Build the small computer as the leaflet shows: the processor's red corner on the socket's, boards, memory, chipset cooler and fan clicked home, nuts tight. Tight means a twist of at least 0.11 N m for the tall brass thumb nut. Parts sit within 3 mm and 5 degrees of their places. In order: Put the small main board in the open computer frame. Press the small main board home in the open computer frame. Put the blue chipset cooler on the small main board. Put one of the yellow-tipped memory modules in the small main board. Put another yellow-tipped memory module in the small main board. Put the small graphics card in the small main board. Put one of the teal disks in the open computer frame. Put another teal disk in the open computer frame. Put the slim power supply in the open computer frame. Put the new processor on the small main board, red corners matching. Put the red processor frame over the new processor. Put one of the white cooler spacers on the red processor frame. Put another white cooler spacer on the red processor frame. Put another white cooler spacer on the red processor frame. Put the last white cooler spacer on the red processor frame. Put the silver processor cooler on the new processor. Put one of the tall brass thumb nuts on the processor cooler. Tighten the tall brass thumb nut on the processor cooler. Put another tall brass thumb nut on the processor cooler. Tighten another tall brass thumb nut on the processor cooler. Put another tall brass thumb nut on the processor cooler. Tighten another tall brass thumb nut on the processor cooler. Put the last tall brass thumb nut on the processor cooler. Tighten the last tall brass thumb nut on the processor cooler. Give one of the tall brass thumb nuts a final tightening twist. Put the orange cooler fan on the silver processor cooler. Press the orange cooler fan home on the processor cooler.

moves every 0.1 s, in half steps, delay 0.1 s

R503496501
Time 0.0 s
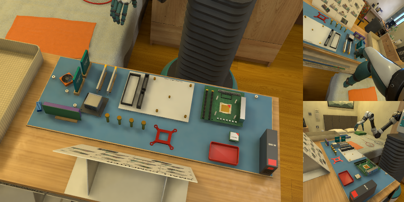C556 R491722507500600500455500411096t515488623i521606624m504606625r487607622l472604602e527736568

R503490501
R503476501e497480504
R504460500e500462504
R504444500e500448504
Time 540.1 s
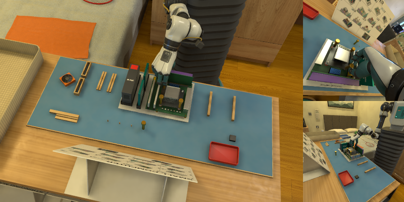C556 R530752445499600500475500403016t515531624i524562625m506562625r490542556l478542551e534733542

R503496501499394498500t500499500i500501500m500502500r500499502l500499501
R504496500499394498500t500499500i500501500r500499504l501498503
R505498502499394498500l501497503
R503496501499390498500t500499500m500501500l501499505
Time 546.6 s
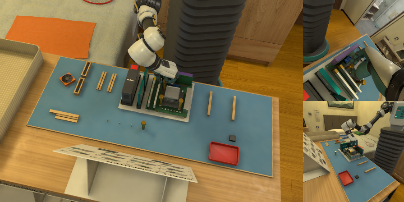C556 R530751444501600499598499520021t515529624i524565626m506565626r490540566l479539559e511716514

hold
R503498501501502502500t500504501i500494500m500495500
R503498501501504502500
R503496501500506500500t500505500i500494500m500494500
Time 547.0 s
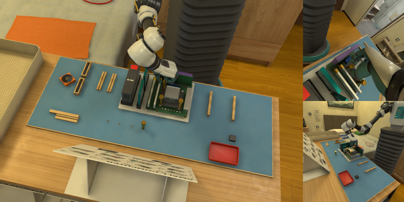C556 R530752445500600500598500519017t515530625i524562626m506562626r490540566l479539559e512716514

R501496502500506500500t500506500i500494500m500494500
R501496502500504500500t500504499i500497499m500498499
R501498502500510500500t501510497i499495498m500496498r500500498l500500499
R501498502500542500500t502516495i498493497m500494496r500500497l501500497
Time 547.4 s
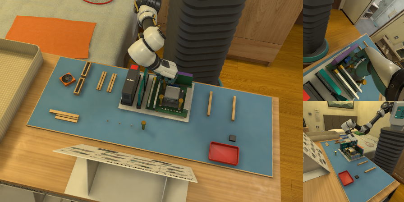C556 R530751444501600500599500515011t515533625i524559626m506559626r490540566l479539559e511716515

R502498504498578501500t502517494i498492497m500492496
R502496504498598501500r500500497l501501497
R502496504500600500500r500500497
R503496503500600500500t502515495i498491497r500500497l500500498
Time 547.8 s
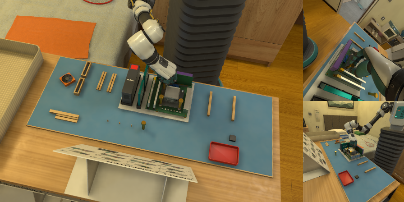C556 R530752445500600500593500463009t515535624i524559626m506559625r490540562l479540556e503720530

R503496503500602500500r500500497l500500498
R503496501498600501500
R503496501498600501500r500501497l500501498
R503496501499602503500
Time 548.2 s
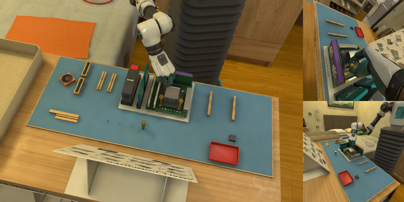C556 R530752445500600500546500411009t515535624i524559626m507559625r490540559l479540553e513729542

R503496501501602502500
R502496499501600502500r499501499l500501498
R503496501501602502500
R503496501502600504500
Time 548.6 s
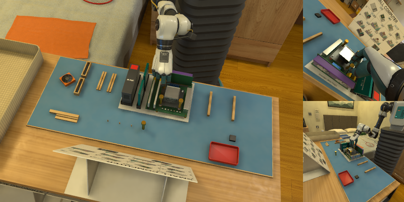C556 R530752445501600499476500403009t515535624i524559626m507559625r490541557l478541551e539733542

R501496502503594503500t503515495r500501499
R501496502501562502500
R501496502501526502500
hold
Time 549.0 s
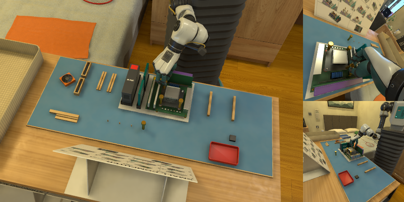C556 R530752445500600500430500429010t515534624i524559626m507559625r490542556l478542551e550732537

hold
R501496502501484502500t501512496i499493497m499495497r500501500
R501496502501464502500t500504499i500498499m500498499r500501500
R501496502500430500500t500499500i500501500m500501500r500499500
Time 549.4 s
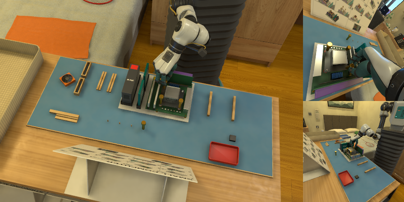C556 R530752445499600500434500425010t516534625i524559625m506558625r490543556l478542551e548732538

R501496502500404500500t499497500i499503500m501504500r500499500
R501496502500394500500t499495500i500505500m500506500
R501496502499392498500i499506499m500506500r500499504l500499503
R503498503499392498500i500504500m500503501
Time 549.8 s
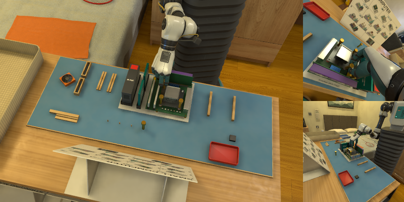C556 R530752445499600500492500400019t515530625i524563625m507563625r490542556l478542551e527732542

R505496502499394498500i500501500m500501500r500499507l501498506
R505496502499392498500t500501500l500499503
R504496500501390497500r500500504
R503496501501386497500r500500502l500500502
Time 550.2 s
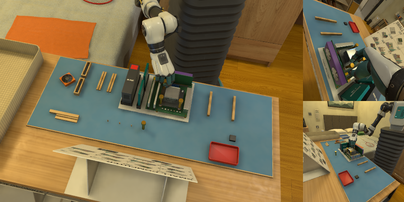C556 R530752445498600500562501422022t515529625i524565625m506565625r490540563l478540556e505724537

R502496499501384497500r500500502
R504494498498382496500
R504494500498384496500l500500502
R505494502501412497500
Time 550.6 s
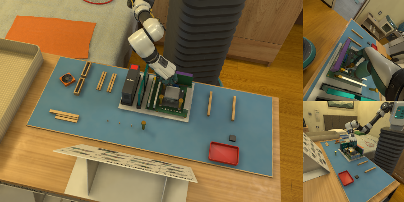C556 R529752444499600499600501490021t515529625i524565625m506565625r490540566l478540558e508717519

R505494502501454497500
Rl501500501
hold
hold
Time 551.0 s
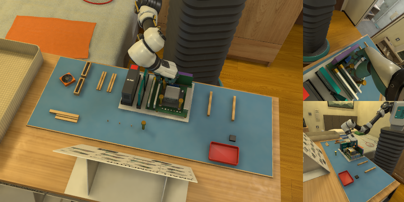C556 R530752444501600500598499520021t515529625i524565625m506565625r490540566l479539560e511716514

R503496501500502500500t500506500i500495500m500495500
R504498500500504500500
R503498501500506500500t500506500i500495500m500495500
Rt500501499i500495500m500495500
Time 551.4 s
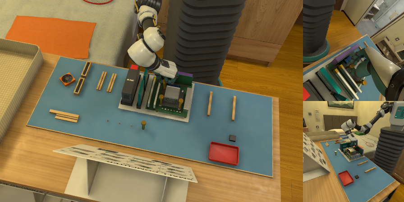C556 R530752444501600500598499518013t515533625i524561625m506561625r490540566l479539560e511716514

R502496504500504500500i500495500m499500500
R503496503501512502500t500508498i499498499m500497499l500500499
R501498502501544502500t501519495i498495498m500494497r500500498l500500498
R501498502498580501500t503525491i498492496m500490495r500500497l500500497
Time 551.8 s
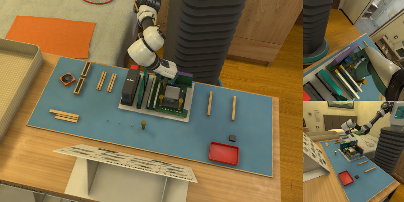C556 R530752444500600500599500510011t515533625i524558626m506560625r490540566l479539559e509717518

R502496504498598501500t502520493i498492497m499492496
R503496503498600501500t502521492i498490496m499490495r500500497l501500497
R504496500499596498500t503522491i498489496m499488494r500500497
R504496500497588499500t504523490l501501498
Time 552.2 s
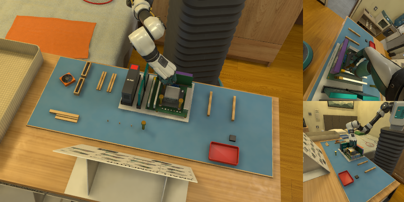C556 R530752445499600500584501446009t514536624i524559625m506560625r490540562l479540556e503722534

R504496500498584501500i497489496r500500497l500500498
R504496500500582500500t504523491l500500498
R504496498500584500500
R502496499501584502500r500501498l500501498
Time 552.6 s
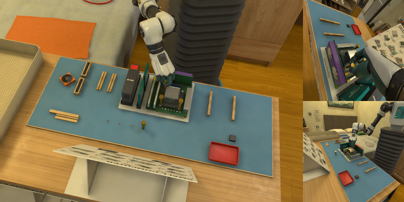C556 R530752445501600500539500408009t515536624i524559625m506560625r491540559l479540553e515729542

R502496499501582502500
R502496499501582502500
R502496499501582502500i498488495m500489495r499501499l500501499
R500496500501584502500
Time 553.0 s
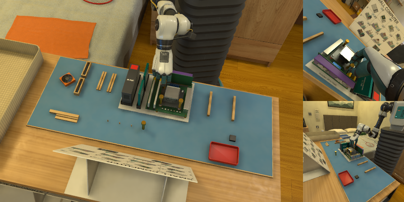C556 R530752445501600500481500402009t515536624i524559625m506560625r491541557l479541552e537733542

R500496500501582502500t502521492i498489496m500490496r499501499
R500496500501576502500t502519493i498491497m500491496r500501499
R500496500501550502500t502518494
R500496500501520502500r500501499
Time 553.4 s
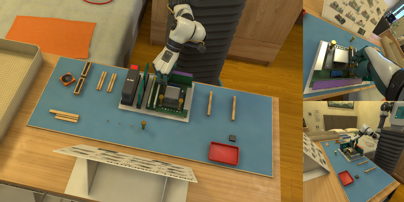C556 R531752445500600500433500426009t515535624i525558625m506560625r490542556l478542551e550732538

Rt503521492i497491496
Rt503523491i497490496m499490495
Rt504525490m499489495
R503496501500500500500i498489496
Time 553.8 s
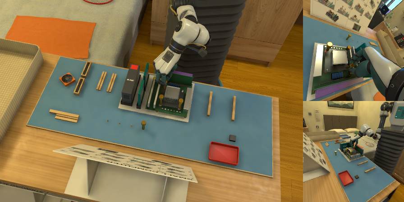C556 R531752445500600500430500429009t515535624i524558625m506560625r490543556l478542551e551732537

hold
hold
hold
hold
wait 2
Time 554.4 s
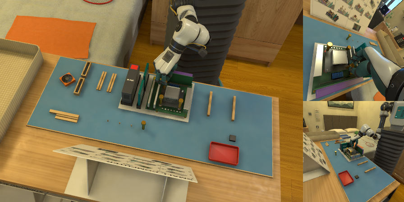C556 R531752445500600500429500429008t515536624i525558625m506560625r490543556l478542551e551732537

hold
R501496502500484500500t502517494i498492497m500492496
R499496503500464500500t501505499i499498499m500498499
R498496501500432500500t500499500i500501500m500501500
R498496501500406500500t500497500i500503500m500504500
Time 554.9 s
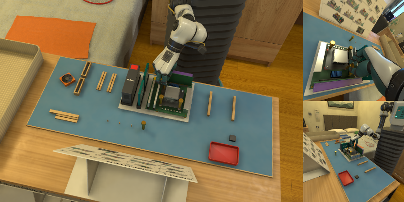C556 R530752445500600500449500414011t516534625i525559625m506560625r490543556l478542551e545733540

R501496502498394501500t499494499i500505500m500506500r500500501
R501496502498392501500t499494499i500506500m500506500r500499502l500499501
R503498501500396500500t500496499i499504500m500502500r500498506l501498505
R503496501501396497500t500499500r500499504l500499504
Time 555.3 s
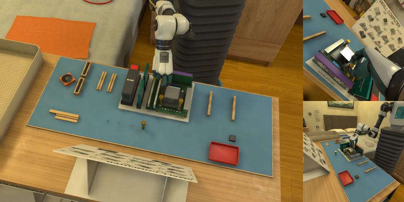C556 R530752445498600500521500402023t515528624i525565625m506566625r490541558l478541553e521731542

R503498503501394497500r500499506l500499503
R503496501499390498500r500499505l501498503
R503496501499388498500
R502496499501386497500l501499502
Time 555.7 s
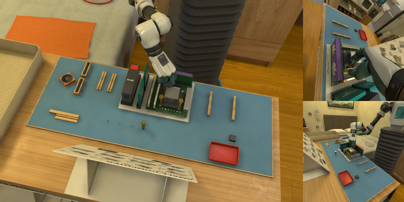C556 R530752445499600499583501444023t515528624i524566625m506566625r490540565l479538557e504722533

R502496499501386497500r500500501l500500501
R504496498501386497500
R504496500501414497500l500501501
R505494502502456499500
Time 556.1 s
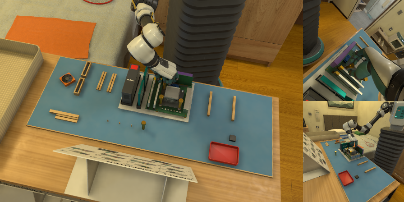C556 R530752444501600499599499514023t515528624i524566625m506565625r490540566l479538559e511716515

Rl500501501
R500496506500498500500
hold
hold
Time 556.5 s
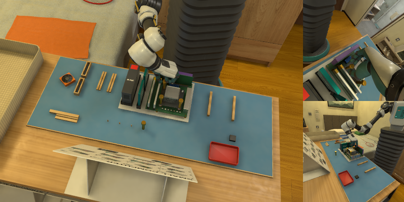C556 R530751445501600499598500520023t515528624i524566625m506565625r490540566l479539559e512716514

hold
hold
R504498500
hold
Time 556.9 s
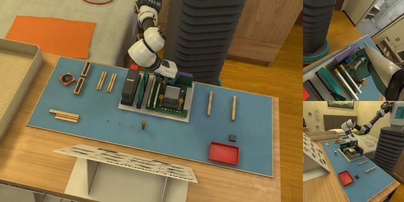C556 R530752445501600500598499520023t515528624i524566625m506565625r490540566l479539559e512716514

hold
R501496502
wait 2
R501496502500502500500t500504500i500496500m500496500
R501496502500504500500
R501496502500504500500t500504500i500496500m500496500
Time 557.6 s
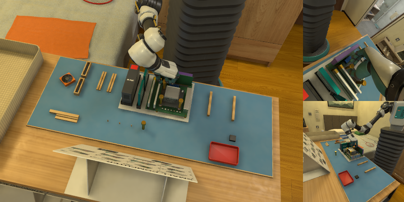C556 R530752444501600500598499519019t515530624i524564625m506564625r490540566l479539559e512716514

R503498501500504500500t500504500i500496500m500496500
R503498503500506500500t500504500i500496500m500496500
Rt500499500i500495500m500496500
R502496504500504500500t500501500i500499500m500500499
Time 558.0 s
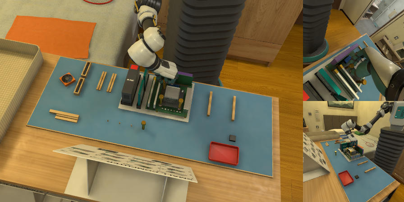C556 R530752444501600500599499515012t515532625i524559625m506559625r490540566l479539559e511716515

R501496502500510500500t501511497i499497499m500497498r500500499l500500499
R501498502501534502500t502521493i498493497m500493496r500500497l501500497
R502498504500560500500t503526490i498489496m499489496
R502496504498574501500t504524491m499490496r500500497l501501497
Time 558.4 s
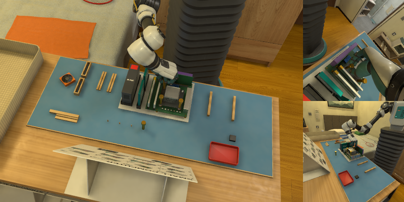C556 R530752444500600500600500499010t514534624i524559625m507558624r490540564l479539558e507718520

R503496503498578501500i498489496r500500497l501500498
R503496503500578500500m500490495r500500497l500500498
R505496502500578500500i497488495r500500497l500500498
R505496502500578500500
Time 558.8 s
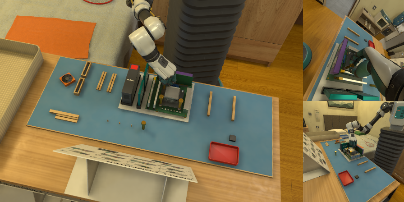C556 R530752444500600500585500447008t514535624i524558625m506558625r490540561l479540555e503722533

R505496502498578501500r500501497l500501498
R505496502498578501500
R505496502500578500500
R504496500500578500500r499501499l500501498
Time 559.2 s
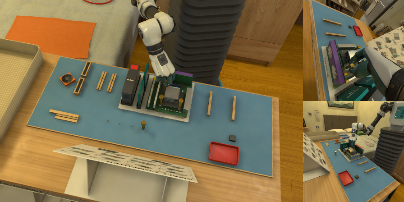C556 R530752445500600499545499411009t513535624i524558625m506558625r490541558l479541552e513729541

R504496500501578502500
R503496501501578502500t509523491i498489496m499488495r500501499
R502496499501578502500
R502496499501580502500t510523491r500502499
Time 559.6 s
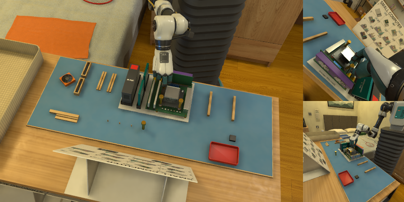C556 R530752445500600499492499400008t511535624i524557625m506559625r490541557l478541551e533733543

R502496499501576502500
R503496501501558502500
R503496501501540502500t512522491
R502496499501530502500
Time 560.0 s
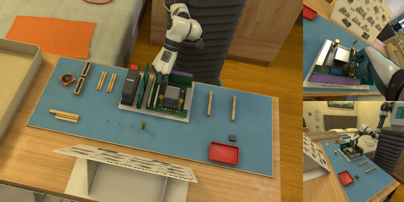C556 R530752445500600499449499414007t510536623i525557625m506558625r490543556l478542551e546733540

R502496499501526502500
R502496499500526500500t514522491m500488494
R503496501502524499500
R502496499502516499500t515522491i496489495
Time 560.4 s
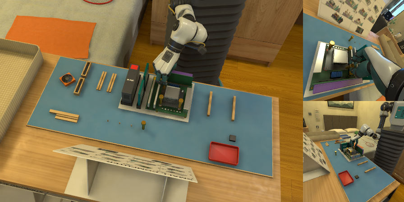C556 R530752445500600499433499425007t510536623i525557625m506558625r490543556l478542551e550732538

hold
hold
Rt512517494i497491497m499491496
Rt504506499i499497499m500497499
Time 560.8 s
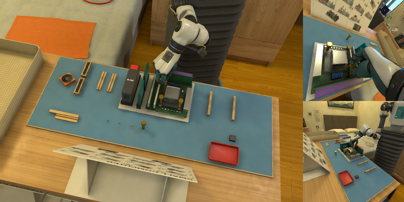C556 R530752445500600500430500428007t511536624i524558625m507558625r490543556l478542551e550732537

Rt500499500i500501500m500501500
R503496501t500497500i501503500m500503500
Rt500496500i501505500m500505500
Rt503493500i500507500m500508500r500498504l500499504
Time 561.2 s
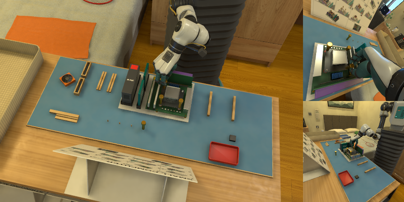C556 R530752445500600500430500429013t510533624i525560625m506561625r490543556l478542551e550732537

Rt504495500m500506500r500499503l500499503
Ri499503500m500503500r500498507l501498505
Rr500500504l500499503
Rm500499500r500500504l500500503
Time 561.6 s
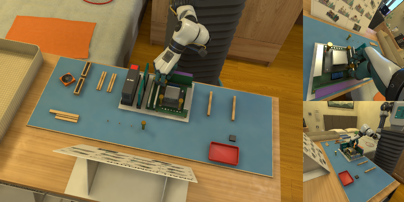C556 R530752445500600500430500429025t514527624i524566625m506567625r490541561l479540555e551732537

Rr500500502l500500503
Rr500500502l501500502
hold
Rr500499501l500500501
Rr500499501
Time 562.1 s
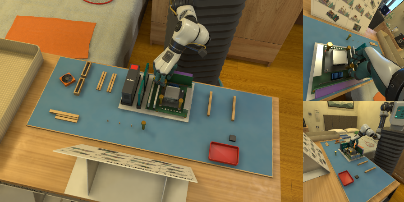C556 R530752445500600500430500429024t514527624i524566625m506566625r490540565l478539559e550732537

Rr500499501
R503496501500492500500
R503496501500478500500
R501498502498472501500
R501498502498476501500
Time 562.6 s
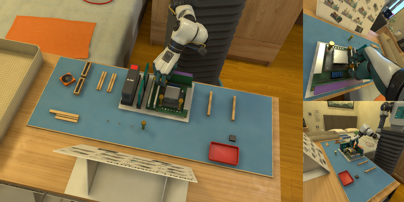C556 R530752445500600500439500421024t514527624i524566625m506566625r490540566l478539559e548732539

R503498501500484500500
R503500501
R503502501
hold
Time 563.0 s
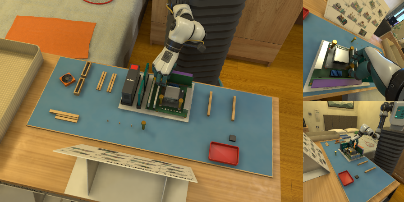C556 R530752445500600500445500417024t514527624i524566625m506566625r490540566l478539559e547733540

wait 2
Rt501504500i500496500m500495500
hold
Ri500496500m500495500
Rt500503501i500496500m500495500
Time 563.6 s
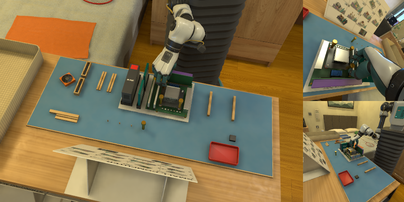C556 R530752445500600500445500417017t515530624i524563625m506562625r490540566l478539559e547733540

Ri500496501m500495500
Rt500503500i500495500m500500499
Rt500506500i500494500m500501499
Rt500507498i499496498m500495498
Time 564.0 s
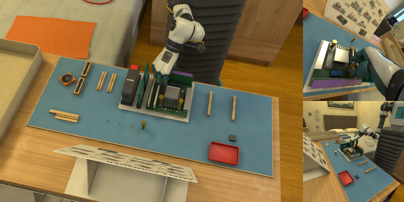C556 R530752445500600500445500417013t515532625i524559626m506561626r490540566l478539559e547733540

Rt501515495i498492497m499489497r500501498l501500498
Rt503522491i497489495m499486494r500500497
Rr500500497l501501497
Ri497489496m500488495r500500497
